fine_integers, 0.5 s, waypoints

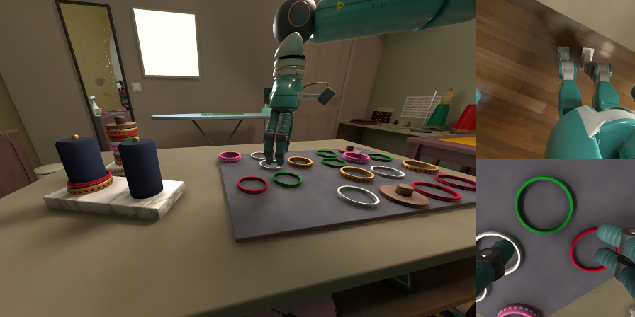R 408 -321 83, 1 1 -100, -47 88 1, 70, tips 0 -44 146, 12 43 147, -12 43 147. L 328 179 304, 0 0 -100, 0 -100 0, 126, tips 0 75 145, 12 -74 147, -12 -74 147. Base. Head -34 20. Camera 180 -52 191, 78 -53 -34, -56 -83 0
40839,-32104,8310,-7596,30402,137,6978,0,-4434,14587,1151,4251,14671,-1151,4257,14688,32758,17912,30388,-31402,-1,31,12610,0,7514,14545,1152,-7403,14656,-1151,-7404,14655,0,0,0,-5950,3504

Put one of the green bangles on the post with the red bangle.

39733,-34202,6745,-7906,30324,142,7031,0,-4405,14584,1151,4286,14672,-1152,4246,14690,32760,17917,30389,-31392,1,27,12610,0,7514,14545,1151,-7403,14656,-1151,-7404,14655,-2,4,0,-5923,3494
